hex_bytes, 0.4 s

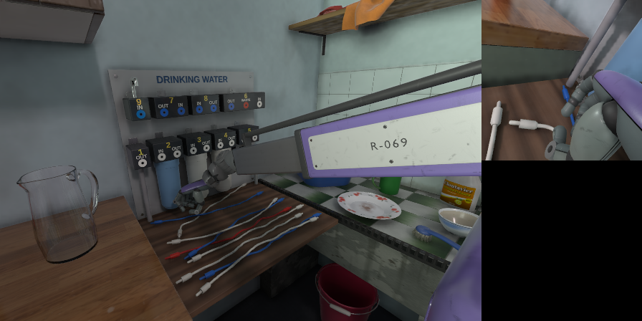R -198 405 678, -19 96 -22, -96 -13 25, 1, tips 17 33 104, 18 63 104, 7 36 87, -9 31 78, -18 32 70. Base. Camera 462, -1 31 95, 100 3 0

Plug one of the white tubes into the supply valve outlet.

8018A890F82081D80AFBA800800800800800800800800800800800800800800800800800800
